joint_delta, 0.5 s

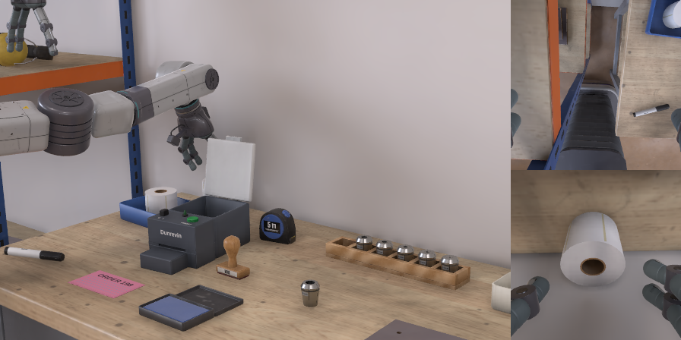R joints 93 20 -68 30 -112 73 96, 846 -261 1005, 40 1 -92, -3 100 -1, 81, tips 0 -49 146, 12 48 147, -12 49 147. L joints 144 4 -124 52 -38 100 -52, 565 -2 1294, 0 0 -100, 0 -100 0, 126, tips 0 75 145, 12 -74 147, -12 -74 147. Torso joints 244. Camera -520 -1641 1484, 72 65 -25, 67 -75 -3

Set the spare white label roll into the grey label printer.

R501484502466492458507501t500499500i500501500m500500500
